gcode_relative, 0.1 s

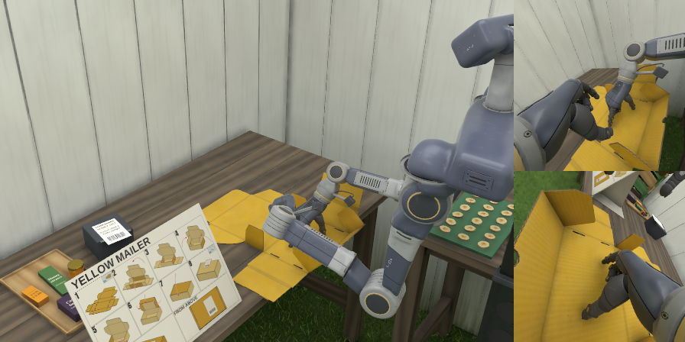R 512 -24 812, 0 0 -100, 40 92 0, 74, tips 15 -14 122, 15 107 123, 6 44 74, -10 40 66, -21 39 59. L 482 87 963, 1 -55 -84, -71 58 -39, 46, tips 16 -5 124, 15 -88 125, 6 -44 75, -10 -40 66, -21 -39 59. Base. Camera -271 1228 1904, 54 -68 -50, -78 -62 0

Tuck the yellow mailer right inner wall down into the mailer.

T1 G91 G1 X0.0 Y0.0 Z0.0 A0.0 B0.0 C0.0 S59.2
T2 G91 G1 X8.7 Y3.8 Z-0.2 A-5.7 B6.2 C4.9 S46.1
